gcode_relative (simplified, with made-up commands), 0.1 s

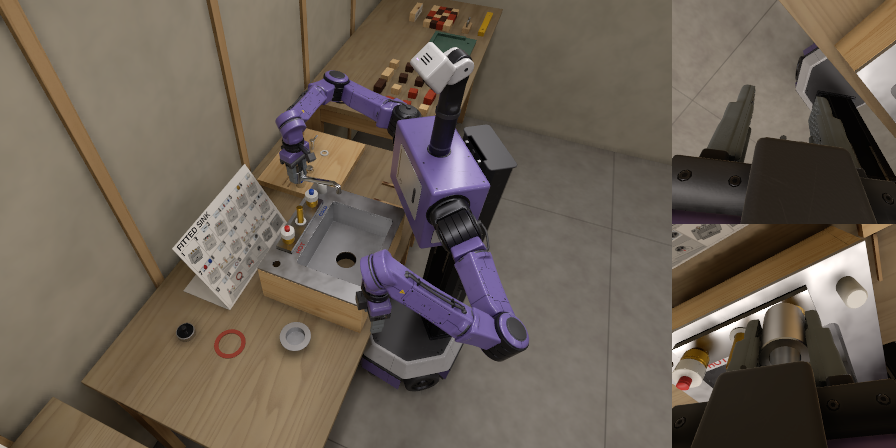R 448 -185 303, -4 1 -100, -76 -65 2, 38. L 340 399 327, 0 0 -100, 0 -100 0, 51. Base. Camera 540 917 1323, -13 -64 -76, -98 20 0

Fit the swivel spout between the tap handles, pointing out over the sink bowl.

T1 G91 G1 X3.3 Y22.3 Z0.0 A0.2 B0.1 C3.1 S0.0
